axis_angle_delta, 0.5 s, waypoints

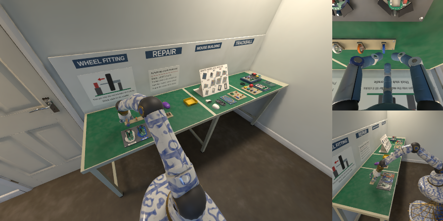R 733 105 919, 48 0 -87, 45 86 24, 23, tips 0 -21 147, 16 9 147, -16 9 147. Base. Camera 15 112 1564, 67 -35 -66, -46 -89 0

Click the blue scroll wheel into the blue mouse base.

position: 2.3 -1.0 -0.9; rotation: 0.17 -0.95 -0.24 1.0; gripper: 0.7; thumb: 0.0 0.2 0.0; index: 0.0 0.0 0.0; middle: 0.0 0.0 0.0
base: 0.0 0.0 0.0
